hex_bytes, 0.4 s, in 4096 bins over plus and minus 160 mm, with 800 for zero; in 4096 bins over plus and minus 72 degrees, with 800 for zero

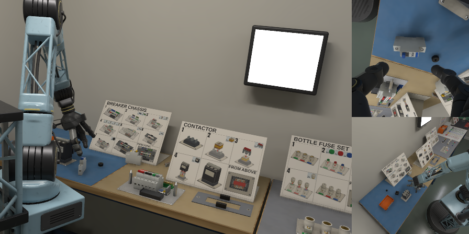R -382 556 1534, 38 93 1, -1 0 100, 83, tips 0 -54 175, 30 124 157, 0 52 178, -30 125 157. Base. Camera 680, 2 23 97, 99 -11 0

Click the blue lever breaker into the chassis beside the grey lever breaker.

89B7E99C180080C7F29F58008B480680080080080074F7FD800800800800800800
